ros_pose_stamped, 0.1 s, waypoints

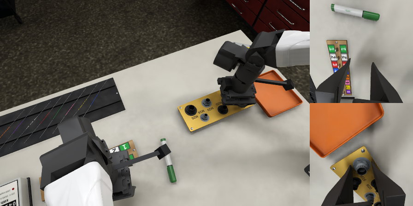R 365 -194 32, 1 0 -100, -87 50 0, 47. L 332 247 103, 0 -1 -100, -94 34 -1, 51. Camera 241 217 612, 42 -23 -88, -52 -85 -3
right_pose: {position: {x: 0.3649, y: -0.1944, z: 0.0323}, orientation: {x: -0.500, y: 0.866, z: -0.001, w: 0.002}}
right_gripper: {position: 0.0471}
left_pose: {position: {x: 0.3324, y: 0.2465, z: 0.1026}, orientation: {x: 0.576, y: -0.818, z: 0.006, w: 0.002}}
left_gripper: {position: 0.0510}

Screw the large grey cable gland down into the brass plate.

right_pose: {position: {x: 0.3641, y: -0.1963, z: 0.0328}, orientation: {x: -0.811, y: 0.585, z: -0.004, w: -0.004}}
left_pose: {position: {x: 0.3315, y: 0.2462, z: 0.1016}, orientation: {x: 0.571, y: -0.821, z: 0.003, w: 0.003}}
